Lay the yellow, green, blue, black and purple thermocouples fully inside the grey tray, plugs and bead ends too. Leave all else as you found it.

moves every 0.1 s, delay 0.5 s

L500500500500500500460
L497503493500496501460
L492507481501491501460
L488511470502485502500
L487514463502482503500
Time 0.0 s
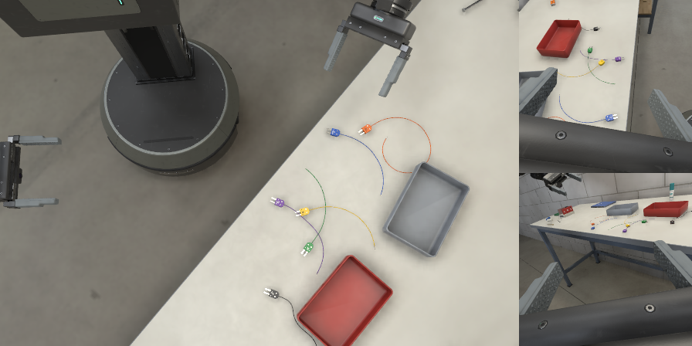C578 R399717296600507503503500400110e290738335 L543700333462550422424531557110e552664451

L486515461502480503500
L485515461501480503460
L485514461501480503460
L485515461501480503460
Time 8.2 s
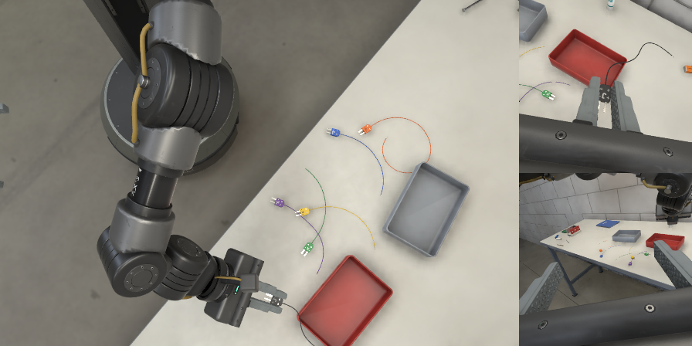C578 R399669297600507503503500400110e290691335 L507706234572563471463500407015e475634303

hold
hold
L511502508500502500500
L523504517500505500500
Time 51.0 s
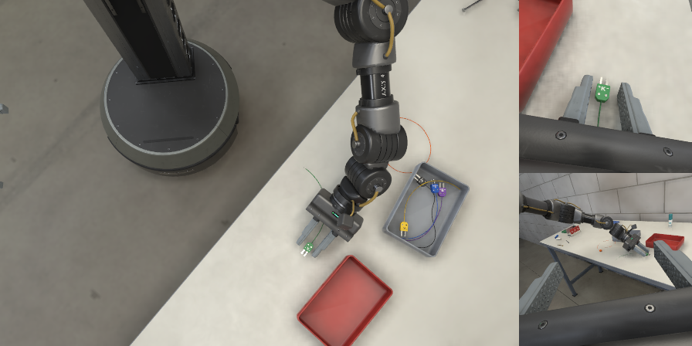C578 R399669296600507503503500400110e290691335 L523753258447555436422500563032e548680357

hold
L500500500
hold
L500492500
L500479500
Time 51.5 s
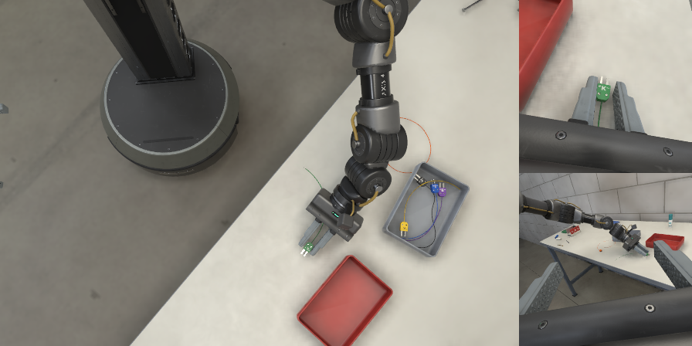C578 R399669296600507503503500400110e290691335 L523753258447555436422500563015e548680357

L501462500
L500450501
L505447503500496500500
L511452506500489500500
L517464509500484501500e517487532
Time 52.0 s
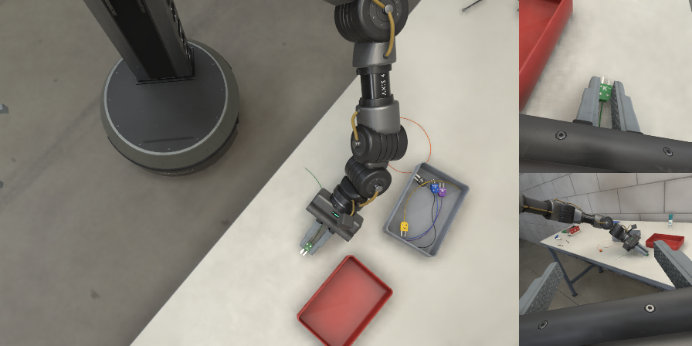C578 R399669296600507503503500400110e290691335 L523751258447555436422500563015e549679358

L520479510499481501500
L522490510499480500500
L522497510499479500500
L522499510500479500500
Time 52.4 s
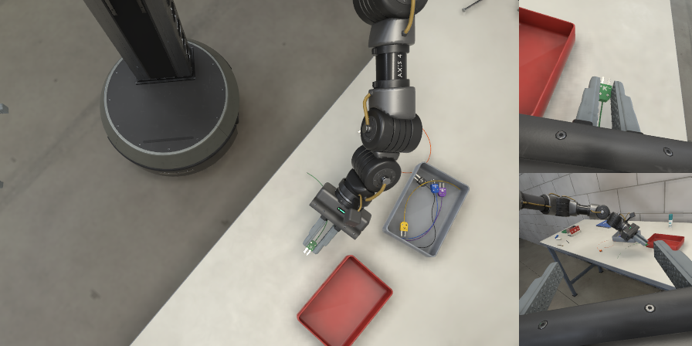C578 R399669296600507503503500400110e290691335 L525732259451556433420500560015e558669366

L521500511500480500500
L521500511500480500500
L522501511499479499500
L522500511499479499500
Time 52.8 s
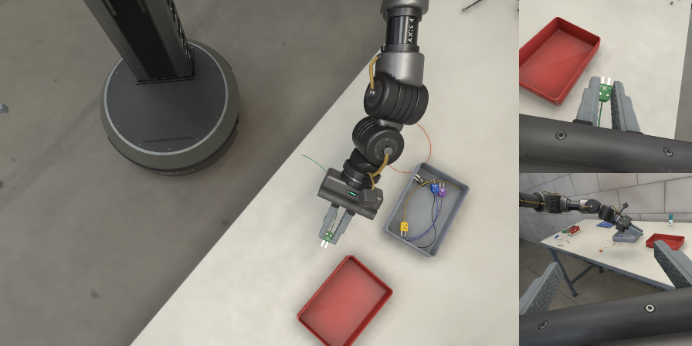C578 R399669296600507503503500400110e290691335 L533723263470555422407500536015e562666377

L522500511500479500500
L522500511500480500500
L521500511500480499500
L522501511500479499500
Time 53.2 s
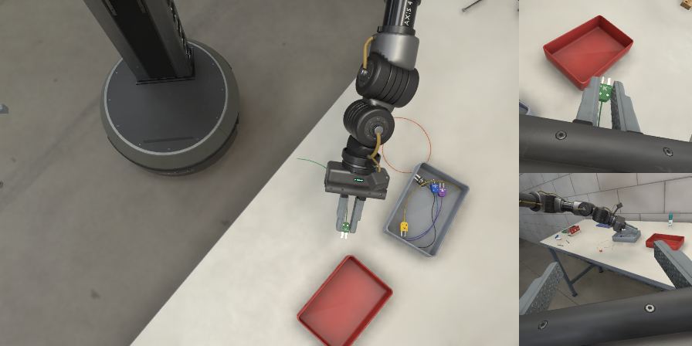C578 R399669296600507503503500400110e290691335 L542723267493555417400500508015e564665383

L521500511500479500500
L522501511500479500500
L522500512500479499500
L521500512500479499500
